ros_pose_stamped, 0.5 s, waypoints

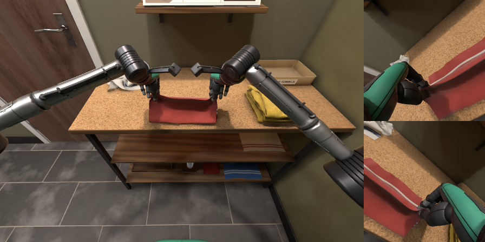R 605 -120 903, 4 0 -100, 100 5 4, 0, tips 14 41 124, 22 52 126, 5 50 127, -12 47 121, -28 49 110. L 613 99 902, 6 0 -100, -100 5 -6, 0, tips 14 -39 125, 21 -50 126, 3 -53 126, -13 -47 121, -28 -49 109. Base. Head 0 38. Camera 157 0 1258, 68 0 -74, 0 -100 0
right_pose: {position: {x: 0.6050, y: -0.1198, z: 0.9035}, orientation: {x: 0.691, y: 0.723, z: 0.015, w: 0.017}}
right_gripper: {position: 0.0000}
right_thumb: {thumb_x: 0.0144, thumb_y: 0.0414, thumb_z: 0.1239}
right_index: {index_x: 0.0224, index_y: 0.0524, index_z: 0.1263}
right_middle: {middle_x: 0.0050, middle_y: 0.0498, middle_z: 0.1266}
right_ring: {ring_x: -0.0122, ring_y: 0.0469, ring_z: 0.1212}
right_little: {little_x: -0.0276, little_y: 0.0489, little_z: 0.1096}
left_pose: {position: {x: 0.6127, y: 0.0992, z: 0.9019}, orientation: {x: -0.691, y: 0.723, z: -0.022, w: 0.020}}
left_gripper: {position: 0.0000}
left_thumb: {thumb_x: 0.0143, thumb_y: -0.0386, thumb_z: 0.1251}
left_index: {index_x: 0.0210, index_y: -0.0502, index_z: 0.1256}
left_middle: {middle_x: 0.0035, middle_y: -0.0529, middle_z: 0.1256}
left_ring: {ring_x: -0.0127, ring_y: -0.0470, ring_z: 0.1215}
left_little: {little_x: -0.0280, little_y: -0.0485, little_z: 0.1088}
base: {forward: 0.0000, left: 0.0000, turn_left: 0.000}
head: {pan: 0.000, tilt: 0.661}

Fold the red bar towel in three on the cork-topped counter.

right_pose: {position: {x: 0.6454, y: -0.1206, z: 0.8695}, orientation: {x: 0.690, y: 0.723, z: 0.008, w: 0.011}}
right_thumb: {thumb_x: 0.0194, thumb_y: 0.0730, thumb_z: 0.1071}
right_index: {index_x: 0.0190, index_y: 0.0305, index_z: 0.1161}
right_middle: {middle_x: 0.0050, middle_y: 0.0376, middle_z: 0.1196}
right_ring: {ring_x: -0.0122, ring_y: 0.0477, ring_z: 0.1211}
right_little: {little_x: -0.0275, little_y: 0.0489, little_z: 0.1096}
left_pose: {position: {x: 0.6523, y: 0.0998, z: 0.8675}, orientation: {x: -0.691, y: 0.723, z: -0.017, w: 0.015}}
left_thumb: {thumb_x: 0.0198, thumb_y: -0.0756, thumb_z: 0.1058}
left_index: {index_x: 0.0182, index_y: -0.0285, index_z: 0.1147}
left_middle: {middle_x: 0.0050, middle_y: -0.0430, middle_z: 0.1199}
left_ring: {ring_x: -0.0126, ring_y: -0.0472, ring_z: 0.1211}
left_little: {little_x: -0.0279, little_y: -0.0484, little_z: 0.1087}
base: {forward: -0.0001, left: 0.0000, turn_left: 0.000}
